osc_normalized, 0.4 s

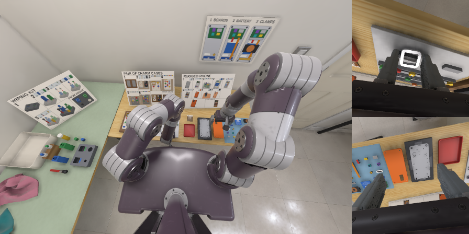R 336 -242 1050, 0 0 -100, 0 100 0, 94. L 346 73 831, 51 -1 -86, -9 99 -6, 41. Base. Camera 8 3 1706, 48 3 -88, 6 -100 0

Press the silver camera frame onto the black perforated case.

[0.000, 0.000, 0.000, 0.000, 0.000, 0.000, -1.00, -0.001, 0.003, -0.005, 0.000, 0.000, 0.000, 0.97, 0.000, 0.000, 0.000]
